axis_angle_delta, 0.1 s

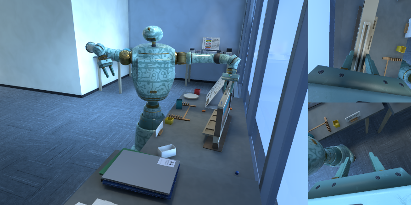R 326 -332 382, 25 40 -88, 84 -54 -1, 56. L 495 513 316, 22 -15 -96, -46 -89 3, 34. Base. Camera 1887 -68 744, -94 4 -35, 4 100 2

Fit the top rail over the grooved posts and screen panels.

right position: 0.0 0.0 0.0
left position: 0.0 0.0 -0.1; rotation: -0.06 -1.00 0.08 0.5; gripper: 0.0
base: 0.0 0.0 0.0
